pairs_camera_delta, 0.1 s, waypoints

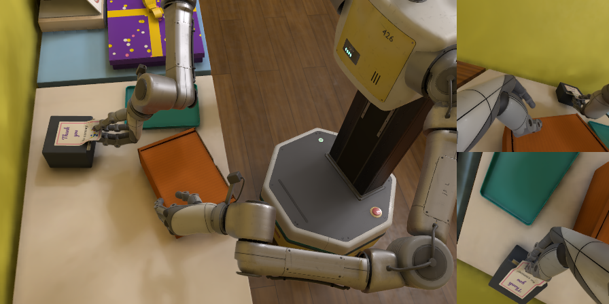R -332 -58 1140, -96 18 23, 29 51 81, 0, tips 17 43 134, 25 53 135, 7 56 135, -12 55 132. L -132 107 999, -43 -25 87, 88 -33 33, 15, tips 15 -28 134, 16 -73 135, 7 -47 80, -11 -44 71. Base. Camera 1016, 5 -55 -84

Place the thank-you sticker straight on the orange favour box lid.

R: position x=+17 y=-24 z=-35 rotation rx=+0.0 ry=+0.3 rz=-0.7 thumb thumb_x=+0 thumb_y=+7 thumb_z=-2 index index_x=-1 index_y=-2 index_z=-1 middle middle_x=-1 middle_y=-1 middle_z=-1 ring ring_x=+0 ring_y=-3 ring_z=-1 | L: position x=+0 y=-1 z=+0 grip=+1 thumb thumb_x=+0 thumb_y=+1 thumb_z=+0 index index_x=+0 index_y=+0 index_z=+0 middle middle_x=+0 middle_y=+0 middle_z=+0 ring ring_x=+0 ring_y=+0 ring_z=+0 | base forward=+0 left=+0 turn_left=+0.0
